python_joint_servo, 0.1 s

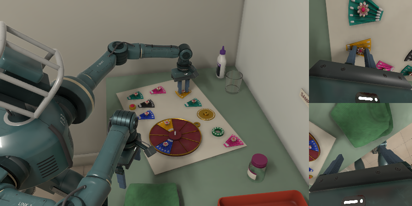R joints 104 8 -82 100 -75 97 -86, 349 45 153, 0 0 -100, 0 -100 0, 110. L joints -42 97 30 60 101 -83 -79, 352 683 27, 0 -2 -100, -79 -62 1, 24. Torso joints 150. Base. Camera 672 -567 963, -28 73 -62, 94 33 -3
right.servo_j([1.807, 0.141, -1.440, 1.750, -1.310, 1.687, -1.501])
right.gripper.move(0.110)
left.servo_j([-0.732, 1.693, 0.530, 1.045, 1.767, -1.448, -1.372])
left.gripper.move(0.024)
torso.move(0.150)
base.move(0.000, 0.000, 0.000)

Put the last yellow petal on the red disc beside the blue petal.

left.gripper.move(0.018)
